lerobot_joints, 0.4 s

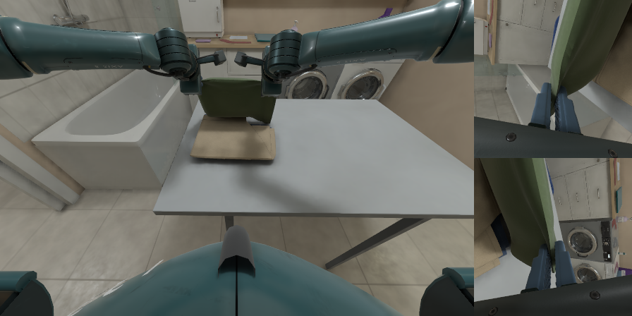R joints 121 24 -117 94 -122 57 -4, 642 -90 1008, 84 2 -54, 54 -1 84, 8. L joints 116 30 -110 95 -125 60 -10, 648 123 1010, 84 0 -54, -54 -1 -84, 7. Torso joints 265. Base. Head 0 45. Camera 111 0 1195, 71 0 -71, 0 -100 0
{"right_j1.pos": 120.8, "right_j2.pos": 24.0, "right_j3.pos": -116.8, "right_j4.pos": 93.9, "right_j5.pos": -121.7, "right_j6.pos": 56.7, "right_j7.pos": -4.1, "right_grip.pos": 7, "left_j1.pos": 116.1, "left_j2.pos": 30.1, "left_j3.pos": -110.4, "left_j4.pos": 94.5, "left_j5.pos": -124.8, "left_j6.pos": 59.5, "left_j7.pos": -10.4, "left_grip.pos": 7, "t1.pos": 264.7, "forward.pos": 0.0, "left.pos": 0.0, "turn_left.pos": 0.0, "pan.pos": -0.1, "tilt.pos": 44.9}

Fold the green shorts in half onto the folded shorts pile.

{"right_j1.pos": 121.4, "right_j2.pos": 24.8, "right_j3.pos": -116.7, "right_j4.pos": 96.2, "right_j5.pos": -122.3, "right_j6.pos": 57.7, "right_j7.pos": -2.9, "right_grip.pos": 6, "left_j1.pos": 116.5, "left_j2.pos": 30.9, "left_j3.pos": -110.3, "left_j4.pos": 96.8, "left_j5.pos": -125.5, "left_j6.pos": 60.7, "left_j7.pos": -9.2, "left_grip.pos": 4, "t1.pos": 264.8, "forward.pos": 0.0, "left.pos": 0.0, "turn_left.pos": 0.0, "pan.pos": 0.0, "tilt.pos": 44.9}
